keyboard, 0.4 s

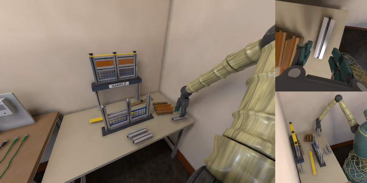R 380 589 627, -2 100 1, 25 1 -97, 63. Base. Head -31 30. Camera 678, 0 50 87, 100 0 0

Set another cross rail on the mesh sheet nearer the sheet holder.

> d36 f7 w12 k1 e1
